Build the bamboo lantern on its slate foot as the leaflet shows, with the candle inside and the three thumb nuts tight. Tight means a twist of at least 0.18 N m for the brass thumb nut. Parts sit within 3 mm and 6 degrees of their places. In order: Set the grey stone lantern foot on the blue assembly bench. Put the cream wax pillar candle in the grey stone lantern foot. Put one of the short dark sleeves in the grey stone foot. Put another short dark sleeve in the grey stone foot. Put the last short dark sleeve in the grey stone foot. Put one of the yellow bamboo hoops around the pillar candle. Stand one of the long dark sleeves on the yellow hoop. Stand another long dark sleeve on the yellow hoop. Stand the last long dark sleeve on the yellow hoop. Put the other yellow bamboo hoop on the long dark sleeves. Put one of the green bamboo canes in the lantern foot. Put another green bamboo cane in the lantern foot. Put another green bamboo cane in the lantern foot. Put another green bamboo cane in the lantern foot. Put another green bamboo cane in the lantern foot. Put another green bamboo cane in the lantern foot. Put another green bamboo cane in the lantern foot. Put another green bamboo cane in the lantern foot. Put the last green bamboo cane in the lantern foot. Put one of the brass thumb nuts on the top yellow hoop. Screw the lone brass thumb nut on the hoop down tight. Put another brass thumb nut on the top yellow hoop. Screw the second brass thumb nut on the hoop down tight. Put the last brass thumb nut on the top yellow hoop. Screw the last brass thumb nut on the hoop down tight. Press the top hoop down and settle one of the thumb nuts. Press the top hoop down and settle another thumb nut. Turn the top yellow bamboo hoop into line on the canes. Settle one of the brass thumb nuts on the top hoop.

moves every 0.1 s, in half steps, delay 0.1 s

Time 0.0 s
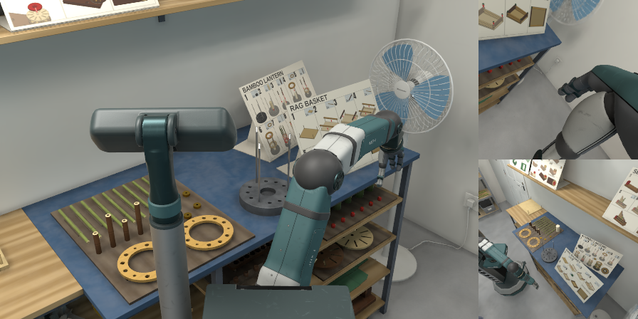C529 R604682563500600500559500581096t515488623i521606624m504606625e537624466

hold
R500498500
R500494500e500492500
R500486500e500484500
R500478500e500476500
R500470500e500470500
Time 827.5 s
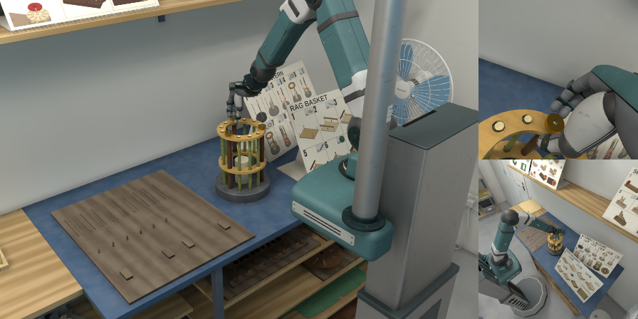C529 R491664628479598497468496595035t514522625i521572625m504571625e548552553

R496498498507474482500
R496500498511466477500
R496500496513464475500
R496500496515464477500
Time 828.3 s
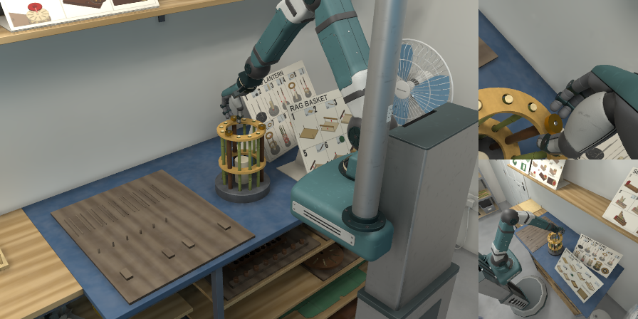C529 R491664628505599509433497574035t514522625i521572625m504571625e547552552

Rt501502500i500499500m500499500
Rt501505499i500498499
R502500502t501514497i500492498m500496499
Rt500505500i500490500m500490500
Rm500495500
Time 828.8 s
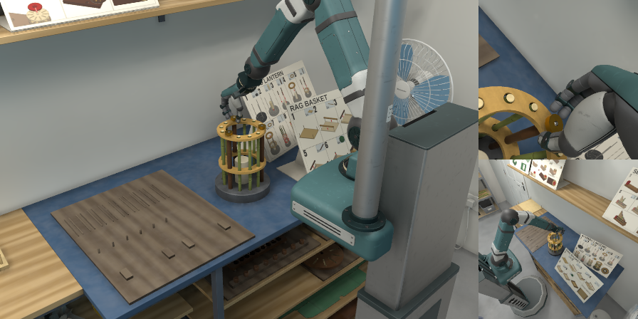C529 R491664628505599510432497573027t515527624i521569624m504570625e547552552

Rt500495501i500504501m500496500
Rt501511497i500496498m500498498
Rt502525491i499486494m500493496
Rt504535484i499478491m500489495
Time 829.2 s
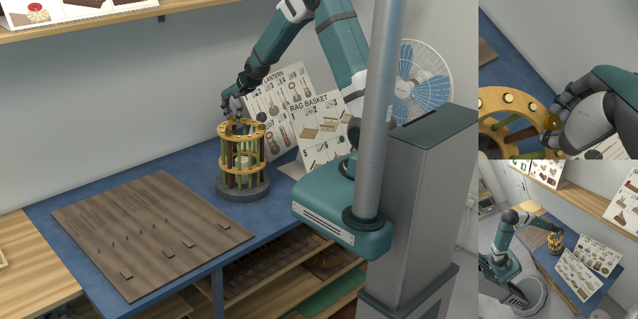C529 R491664628505599510432496573021t515529624i521566625m504565625e547552552

R500500500t502525490i499483494m500490496
Rt502525490m500489496
Rt503528488i499483494m501487495
Rt504531486i499481493m501486495
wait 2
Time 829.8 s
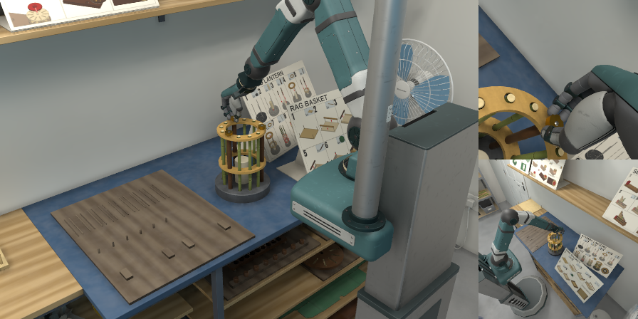C529 R490665628505599510432497573015t516533623i522561624m504565625e547552552

R502500504496506504500
R502500504492514508500
R504500504491522514500
R504500506489528517500t504530487i498485494
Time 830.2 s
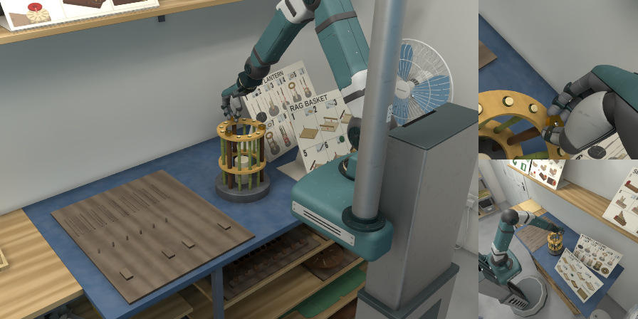C529 R490664628502600506437497578015t515532623i522560624m504565625e547552552

R506500506487530519500
R506500506487532521500t506528487i498487494m501487494
R506500506489532521500t507527489i498487495
R508500506491530522500
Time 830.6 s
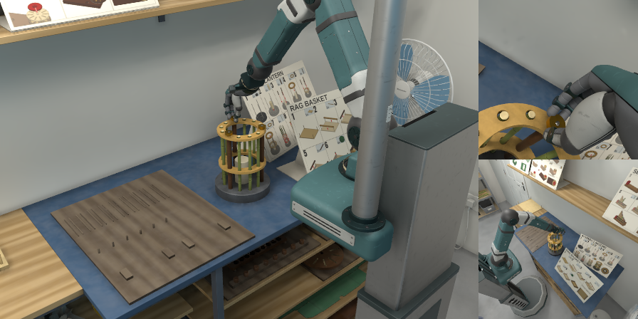C529 R490664628489599498456497590015t511532623i522560624m504566625e548552553

R508500506493530522500t510528488m501486495
R510500506493528520500
R510500504495518514500t504528488i499486494m501481494
Rt498518491i500488494m500485495
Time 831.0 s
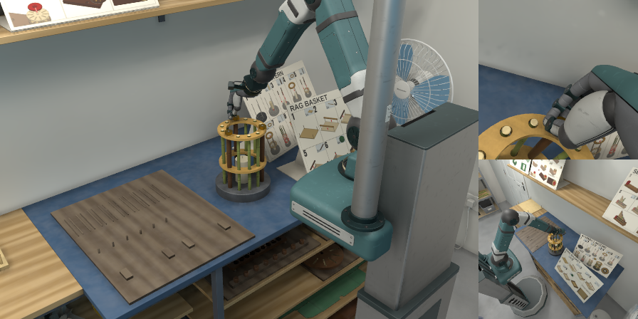C529 R490664629473596497474496597000t522549618i520554622m504566625e548552553

Rt497511495i500488495
Rt497508496i499488495m500486495
Rt497505499i499490497m501487496
Rt496500501i499492498m501489497
R506502496t496498502i499493498m501490497
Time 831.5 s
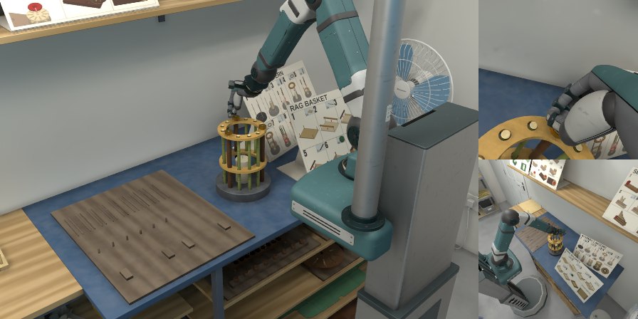C529 R490664629472596497476496597000t521551618i521558624m504565626e549552553

R504502500t495494503i499495498m500491497
R504502502t495491504i500497499m500493498
R504502504t495489504i500499499
R504502506t495489504m500495498
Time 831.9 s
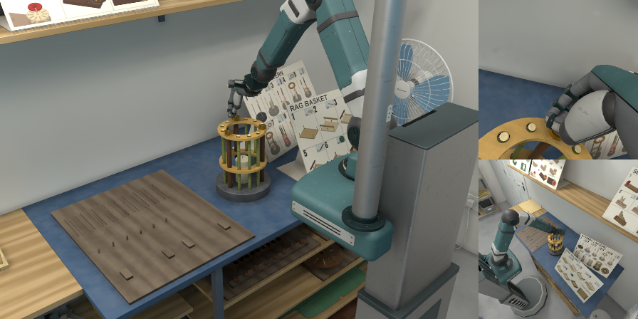C529 R490664630472596497476496597000t521548619i521558625m504563626e549552553

R502502506t495489504i500501500
R502500504i500500501
R504496504t495491503
R504494504m500499500
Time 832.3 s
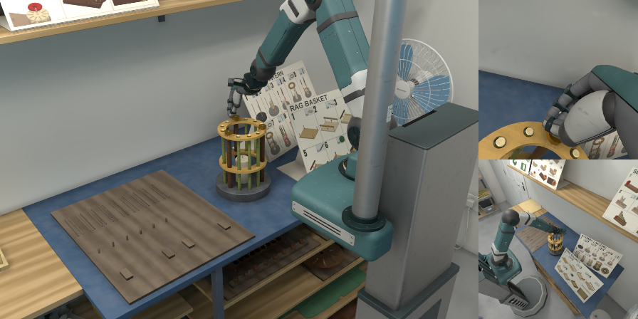C529 R489663631472596497476496597001t520543621i521559625m504559625e548552553

R502490502500500500500t495493502m500501500
R502488498i500501500
R504486496t496497501
R504488494t497495500i500504500m500503500
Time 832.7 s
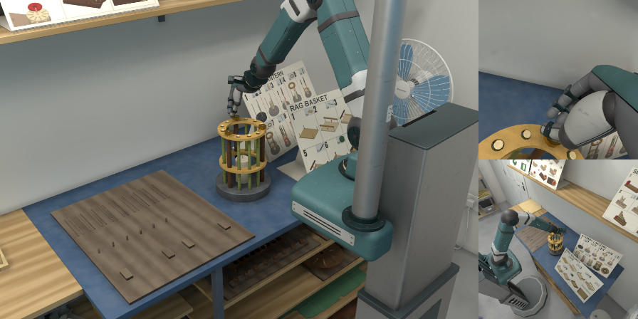C529 R490661631472596497476496597008t517536624i521559625m504560625e549552553

R504490490t499491501i500508501m500508501
R502496490t500488500i500511500m500510500
R502498490m500509500
R502500494t500494500m500505500
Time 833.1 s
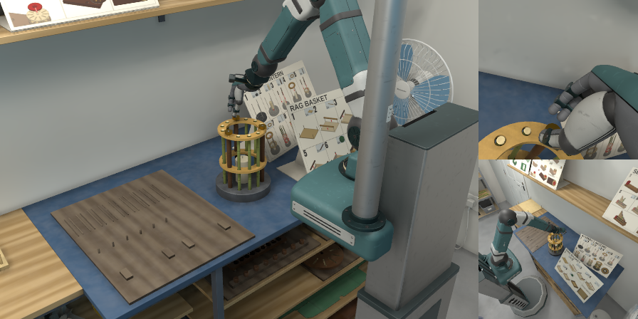C529 R491659629472596497476496597027t515526624i521568626m504568625e550550551

R502500496
hold
R500500498
hold
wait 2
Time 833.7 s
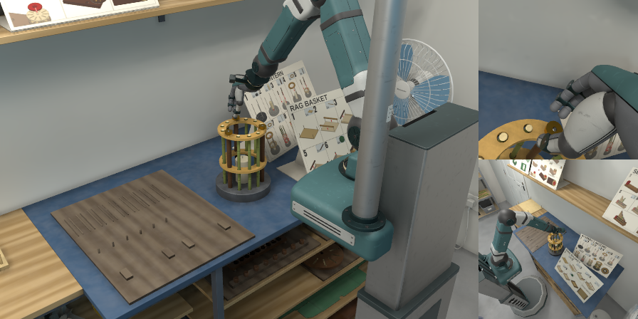C529 R491659629472596497476496597034t515522624i521571625m504571625e551550550

R500500500500496496500t500498500i500503500m500502500
R500500502502492492500
R498502502506486490500m500502500
R498504504507482486500
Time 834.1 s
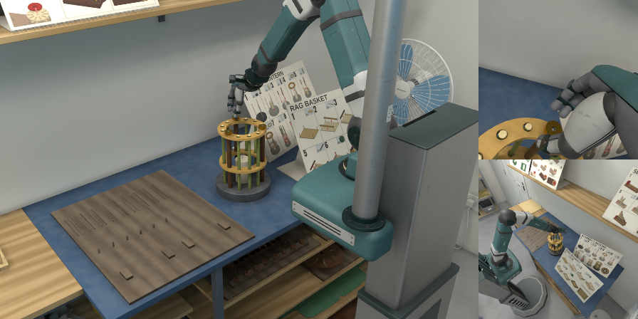C529 R491659629476597497472496596037t515521624i521573625m504573625e550550550

R498504504507478482500
R498504504507474480500
R498504502509474482500
R498504502507478484500
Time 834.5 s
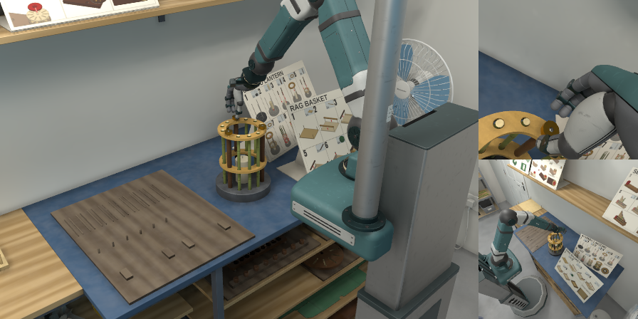C529 R491660630489599499455496589038t515520624i521574625m504574625e549551551

R498506502505482488500
R498508502504486490500
R498510500502490492500
R500512498502492494500
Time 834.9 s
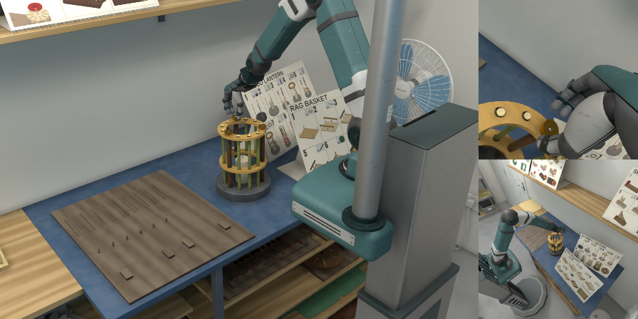C529 R491662630498600502444497583038t515520624i521574625m504574625e548552552

R500512498502494496500
R500510500502494496500
R500506500
hold
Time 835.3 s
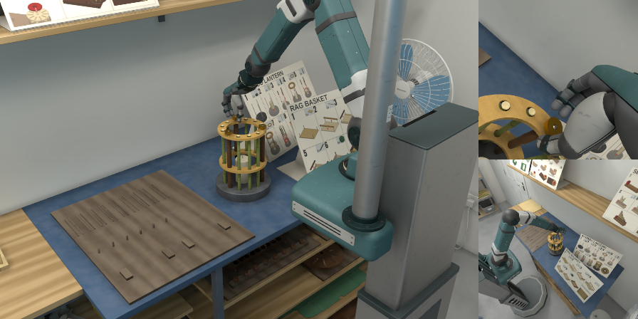C529 R491664630501600504440498580038t515520624i521574625m504574625e547553553

hold
R500500500
Rt500507500i500495500m500494500
Rt500513500i500488500m500488500
Rm500488500
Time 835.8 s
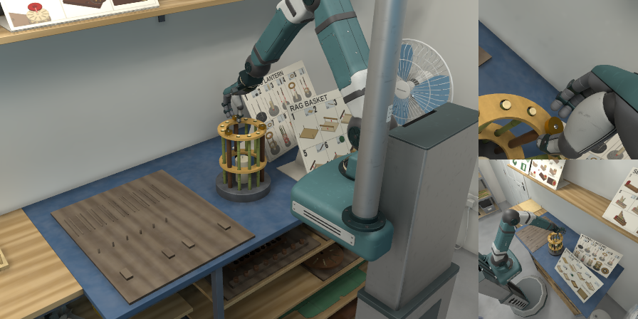C529 R491664630501600504440498580033t515523624i521571625m504571625e547553553

Rt500502500i500499500m500500499
Rt501504498i500501499m500503499
Rt501509497i500499499m500501499
Rt501511496i500496498m500499499
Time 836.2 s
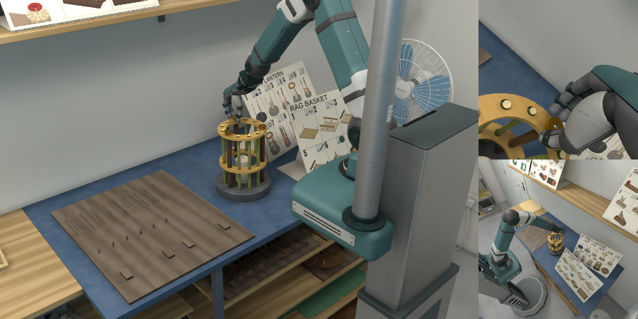C529 R491664630501600503440498580024t515527624i521566625m504567625e547553553

Rt501513496i500494498m500496499
Rt501512497
Ri500497500
hold
R500500500
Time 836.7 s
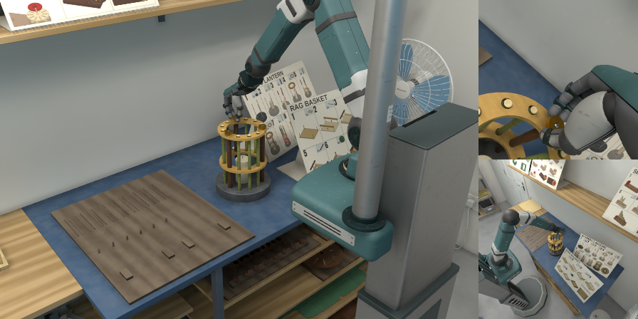C529 R491665629502600503440498580018t516530624i521561624m504564624e547553553

hold
Rt501512497i500497499m500496499
hold
R500500500i500496499
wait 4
Rt500505499i500499500m500498500
Rt500499500i500501500m500501500
Rt500498500i500502500m500502500
Rt500496500i500504500m500504500
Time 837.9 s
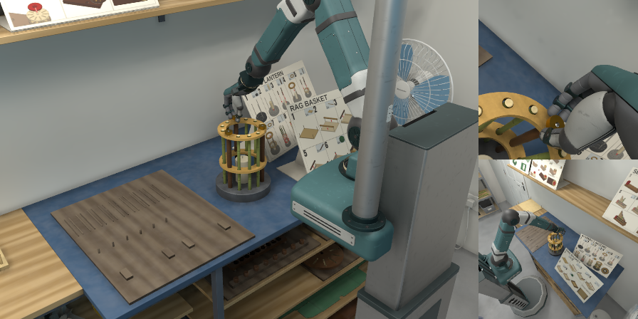C529 R491665629501600504440498580019t515529624i521562624m504566625e547553553

Rt500488500i500513501m500512500
Rt500487500i500513501m500510500
Rt500491500i500510501
hold
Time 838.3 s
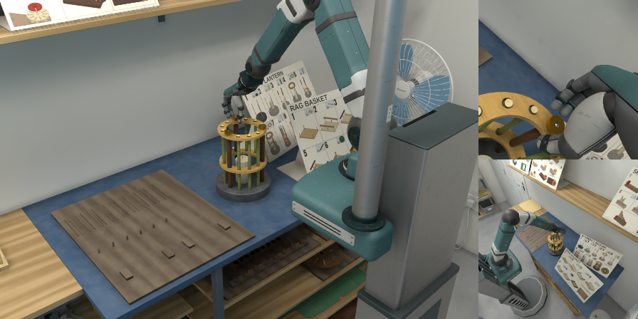C529 R491665629501600504440498580042t515518624i521574625m503576625e547553553

Ri500502500
hold
R498498500500496496500t500491500i500510500m501509500
R498498502498490490500
R498498500501480484500
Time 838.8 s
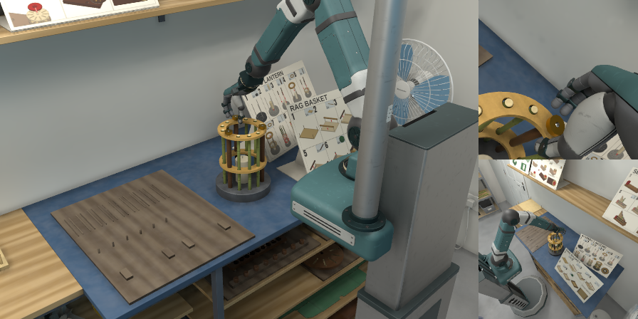C529 R491665629502600504439499579049t515515624i521579625m504579625e547553553

R498498496505470480500
R500498492509464478500
R500500492513462479500
R500502494515462481500
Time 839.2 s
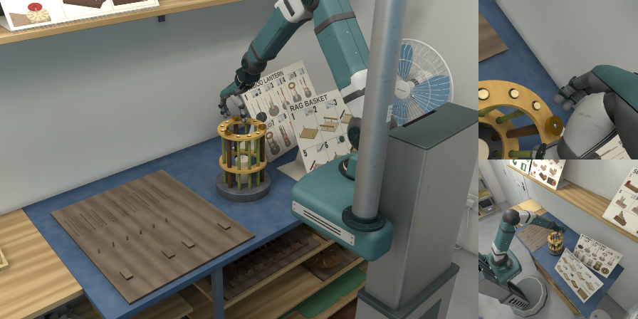C529 R492664629515598509425506566063t515508624i521586626m504586625e546553553

R500504496515462481500
R500504496513466483500
R500504496511472487500
R500504496508482492500
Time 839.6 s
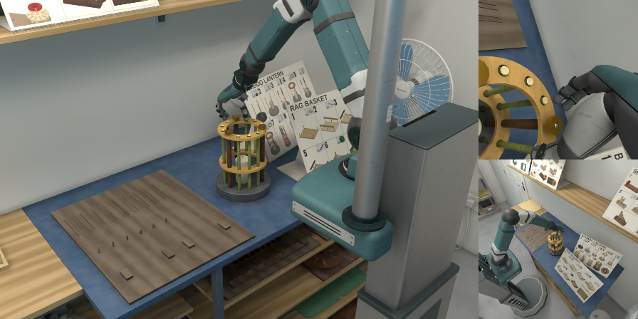C529 R492665629524594525411511545063t515508624i521586626m504586625e546553552

hold
hold
hold
R500498500
R500498502t500507500i500495500m500495500
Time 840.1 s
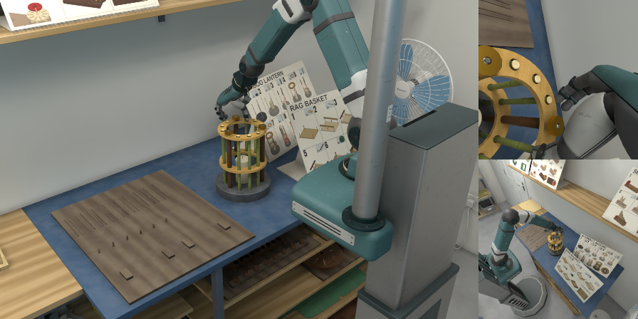C529 R492665628525592530408513538063t515508624i521586626m504586625e546553552

R500498502
Rm500495500
Rt500504500i500495500m500495500
Rt500504500i499500500m500495500
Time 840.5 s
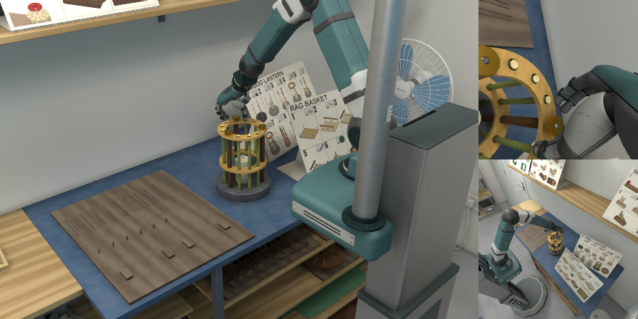C529 R492665628525592530408513538053t515514624i521582626m504581625e546553552

Rt500504500i500501500m500495500
Rt500504500i500501500m500496500
Rt500503500m500496500
Rt500503500m500496500
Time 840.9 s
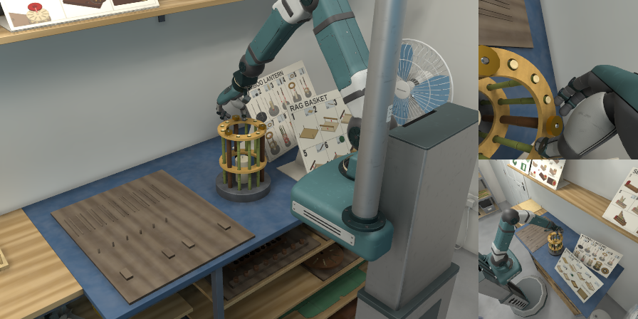C529 R492665628525592530408513538046t515518624i521583626m505576625e546553552

Rt500503500m500496500
Rt500503500m500496500
Rt500503500m500496500
Rt500503500m500496500
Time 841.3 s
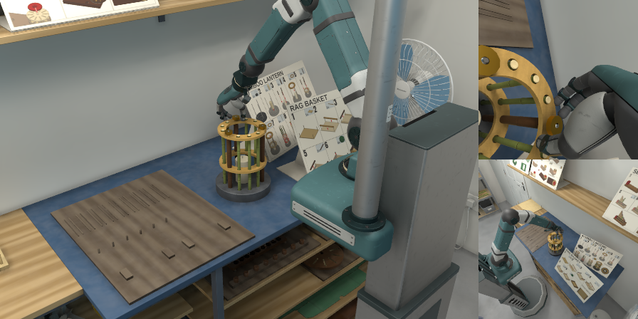C529 R492665628525592530408513538040t515521624i521583626m505571625e546553552

Rt500498500m500496500
Rm500496500
Rm500496500
Rt500501500i500499500m499500500
Rt500506499i500496499m500500499
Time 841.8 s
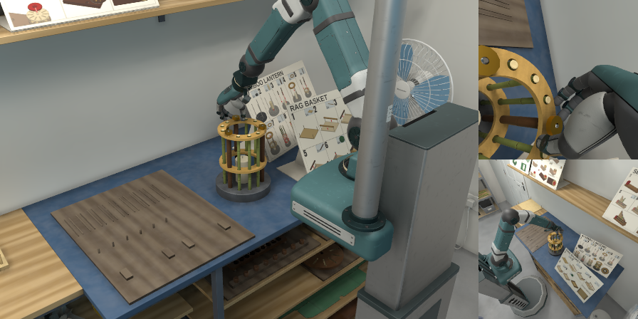C529 R492665628525592530408513538038t515520624i521583626m505565625e546553552

Rt501511499i500493500m500498499
Rt501512498i500492500m500497499
Ri500493500m500497499
Rt500508498i500491499m500495499
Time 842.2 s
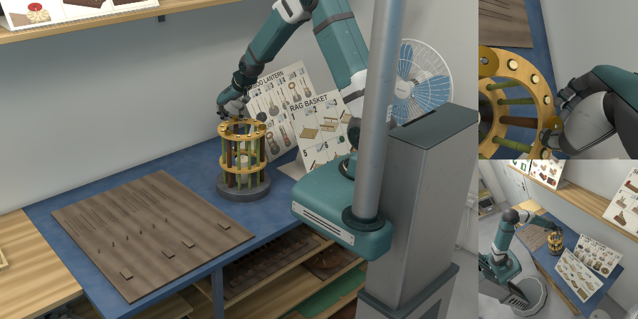C529 R492665629525592530408513538028t516529623i521580626m504565625e546553552

hold
Ri500491499m500495499
Rt500508498
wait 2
Rt501517494i499485497m500492497
Rt502529488i499476494m501488495
Rt503531487i499475494m501487495
R502500498500500500500t502532486i500475494m501486494
R502504500498502500500i501481496m500484494
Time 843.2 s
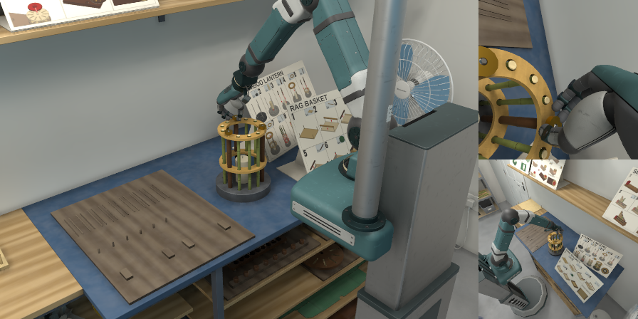C529 R492664629525592530409512538018t521535622i519573624m505564625e546553552

R502504502496506502500t495525489i502480495m500483493
R502502502492512504500t495525488m500483492
R502502504488518507500
R502502504488524511500
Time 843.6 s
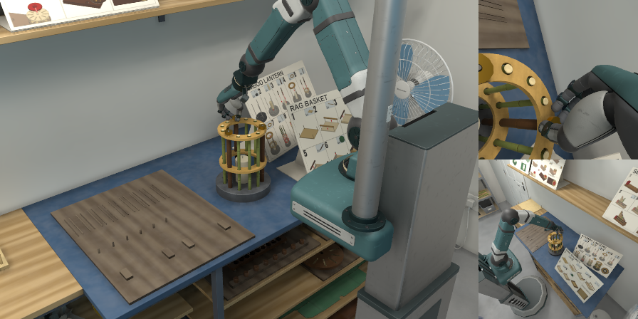C529 R491664629524594526411511544016t521536622i519572625m503563625e546553552

R504502504489526513500t494526488
R504502504489528513500
R506500506489528513500t498526488i500479494m502484494
R508498506489528515500
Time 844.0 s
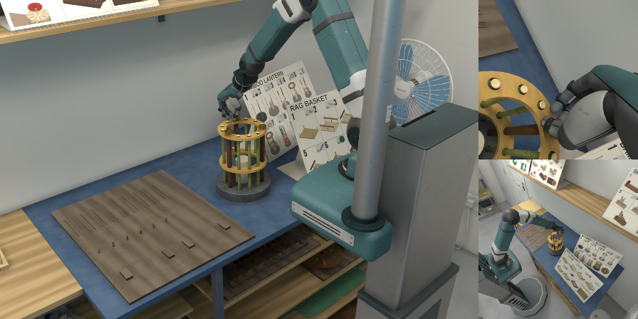C529 R491665629518597514420506560006t523544620i520568624m503561625e546553553

R510500502489528515500i500483494m501485495
R508502498491526514500t499510495i500484494m501487495
R508502498493524514500m501485495
Rt499511494i499484494m501485494
